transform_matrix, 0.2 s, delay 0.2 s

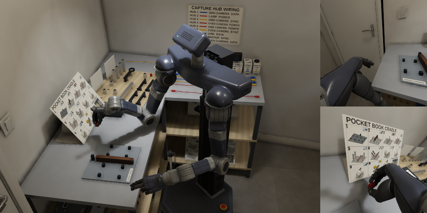R 490 -352 144, 32 -8 -94, -2 -100 8, 9, tips 15 35 123, 23 60 125, 6 59 124, -10 42 56, -22 42 51. L 502 175 117, 15 -58 -80, -95 15 -28, 96, tips 15 12 123, 23 -106 124, 6 -106 125, -10 -40 66, -21 -39 60. Base. Camera 925 1011 1260, -44 -67 -60, -82 57 -5
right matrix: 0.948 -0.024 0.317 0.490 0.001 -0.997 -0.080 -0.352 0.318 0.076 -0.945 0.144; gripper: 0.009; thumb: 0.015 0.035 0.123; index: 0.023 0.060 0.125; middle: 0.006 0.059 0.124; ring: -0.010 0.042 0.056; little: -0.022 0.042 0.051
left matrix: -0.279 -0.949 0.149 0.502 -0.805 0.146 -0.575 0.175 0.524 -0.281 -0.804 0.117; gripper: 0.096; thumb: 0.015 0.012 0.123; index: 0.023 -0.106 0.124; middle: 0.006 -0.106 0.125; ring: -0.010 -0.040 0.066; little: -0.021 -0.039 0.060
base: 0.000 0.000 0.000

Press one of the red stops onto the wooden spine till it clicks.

right matrix: 0.958 0.141 0.251 0.536 0.145 -0.989 0.002 -0.264 0.248 0.034 -0.968 0.120; gripper: 0.000; thumb: 0.015 0.050 0.118; index: 0.022 0.052 0.122; middle: 0.006 0.052 0.121; ring: -0.011 0.042 0.056
left matrix: -0.279 -0.949 0.149 0.502 -0.805 0.146 -0.575 0.174 0.524 -0.280 -0.804 0.117; ring: -0.010 -0.041 0.066; little: -0.021 -0.039 0.061
